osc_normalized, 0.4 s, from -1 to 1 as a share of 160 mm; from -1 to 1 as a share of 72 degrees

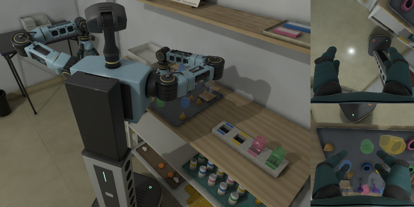R 396 -114 157, -1 -1 -100, 46 89 -1, 64, tips 19 -40 131, 19 40 131, -19 40 131, -19 -40 131. L 330 342 289, 0 0 -100, 0 -100 0, 112, tips 19 66 131, 19 -66 131, -19 -66 131, -19 66 131. Base. Camera -639 -441 893, 73 27 -62, 34 -94 0

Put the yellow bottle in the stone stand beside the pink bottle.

[0.151, 0.452, -0.076, 0.000, 0.006, 0.007, -0.15, 0.000, 0.000, 0.000, 0.000, 0.000, 0.000, 0.000, 0.000, 0.000, 0.000, 0.000, 0.000, 0.001, 0.004, -0.001, 0.000, 0.000, 0.000, -1.00, 0.000, 0.000, 0.000, 0.000, 0.000, 0.000, 0.000, 0.000, 0.000, 0.000, 0.000, 0.000, 0.000, 0.000, 0.000]
